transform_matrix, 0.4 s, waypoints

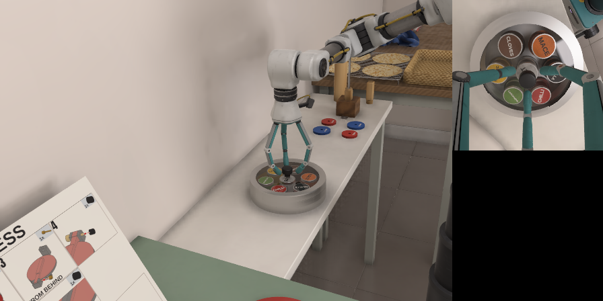R 470 -45 82, -1 2 -100, -36 93 2, 46, tips 0 -29 199, 25 15 199, -25 14 199. Camera 190 1090 724, 34 -83 -44, -94 -34 -8
matrix: -0.931 -0.364 -0.010 0.470 -0.364 0.931 0.018 -0.045 0.003 0.020 -1.000 0.082; gripper: 0.046; thumb: 0.000 -0.029 0.199; index: 0.025 0.015 0.199; middle: -0.025 0.014 0.199

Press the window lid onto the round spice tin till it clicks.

matrix: -0.931 -0.364 -0.009 0.457 -0.364 0.931 0.018 -0.045 0.002 0.020 -1.000 0.161; index: 0.025 0.015 0.200
